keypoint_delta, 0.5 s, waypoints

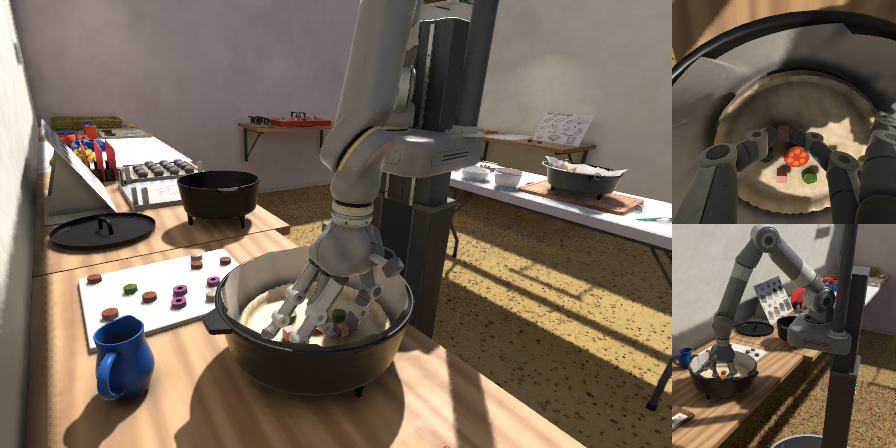R 27 364 518, -2 100 -1, -81 -2 -58, 14, tips 0 -21 176, 30 118 163, 0 17 178, -30 115 165. Base. Camera 439, 2 35 94, 100 -5 0

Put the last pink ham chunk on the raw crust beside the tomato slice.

R500505501497500496504500501t500501499i500502498m500498499r500503498
